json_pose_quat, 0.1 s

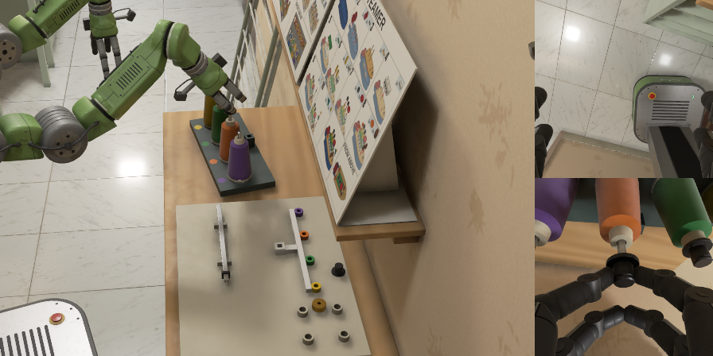R 646 -99 190, 60 9 -79, -9 99 5, 12, tips 18 -14 147, 18 14 147, -18 6 143, -18 -6 143. L 427 309 127, 0 0 -100, 0 -100 0, 126, tips 18 74 147, 18 -74 147, -18 -74 147, -18 74 147. Base. Camera 123 -1537 1144, 31 73 -61, 92 -38 1
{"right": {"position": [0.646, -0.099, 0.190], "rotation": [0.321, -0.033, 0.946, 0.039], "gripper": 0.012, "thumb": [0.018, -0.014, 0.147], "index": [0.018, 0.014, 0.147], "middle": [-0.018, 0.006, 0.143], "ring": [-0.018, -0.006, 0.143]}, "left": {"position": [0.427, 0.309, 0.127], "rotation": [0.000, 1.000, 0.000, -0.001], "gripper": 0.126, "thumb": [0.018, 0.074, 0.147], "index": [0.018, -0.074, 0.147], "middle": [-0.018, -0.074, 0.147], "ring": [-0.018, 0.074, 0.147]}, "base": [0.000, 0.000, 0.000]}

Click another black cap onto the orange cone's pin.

{"right": {"position": [0.645, -0.098, 0.184], "rotation": [0.323, -0.032, 0.945, 0.041], "gripper": 0.000, "thumb": [0.018, -0.003, 0.142], "index": [0.018, -0.003, 0.140], "middle": [-0.018, 0.000, 0.140], "ring": [-0.018, 0.000, 0.140]}, "left": {"position": [0.427, 0.310, 0.127]}}
